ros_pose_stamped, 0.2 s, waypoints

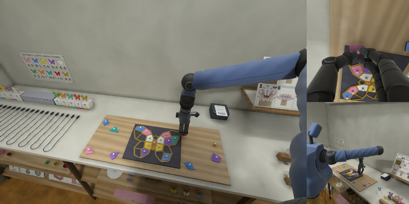R 651 -381 78, 1 -1 -100, -93 36 -1, 1, tips 0 -13 176, 15 13 178, -15 8 178. Head -17 38. Camera 139 -34 788, 75 -23 -62, -29 -96 0
pose: {position: {x: 0.6514, y: -0.3807, z: 0.0781}, orientation: {x: -0.566, y: 0.824, z: -0.005, w: 0.000}}
gripper: {position: 0.0009}
thumb: {thumb_x: 0.0000, thumb_y: -0.0129, thumb_z: 0.1763}
index: {index_x: 0.0152, index_y: 0.0131, index_z: 0.1783}
middle: {middle_x: -0.0152, middle_y: 0.0079, middle_z: 0.1777}
head: {pan: -0.298, tilt: 0.668}

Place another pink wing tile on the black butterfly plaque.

pose: {position: {x: 0.6525, y: -0.3304, z: 0.0776}, orientation: {x: -0.555, y: 0.832, z: -0.004, w: 0.000}}
gripper: {position: 0.0002}
thumb: {thumb_x: 0.0000, thumb_y: -0.0104, thumb_z: 0.1754}
index: {index_x: 0.0152, index_y: 0.0100, index_z: 0.1777}
middle: {middle_x: -0.0152, middle_y: 0.0086, middle_z: 0.1777}
